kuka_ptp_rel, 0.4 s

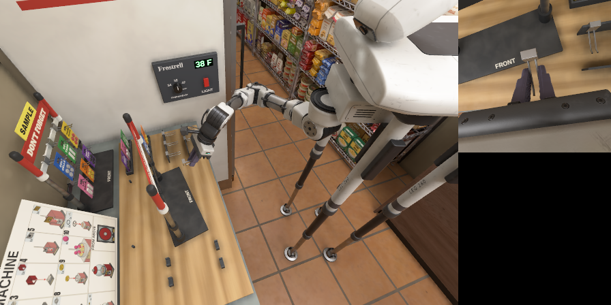R joints 55 77 -75 129 65 -86 42, 719 94 1005, 49 24 -84, 44 -90 0, 14. Torso joints 667. Base. Camera 529 583 1683, 5 -62 -78, -100 -6 -1

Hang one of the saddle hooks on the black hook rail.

PTP_REL {A1 -13.39, A2 4.38, A3 2.05, A4 -2.17, A5 1.39, A6 -3.37, A7 8.39}
GRIP(0.0)
SET_torso({t1 0.8})
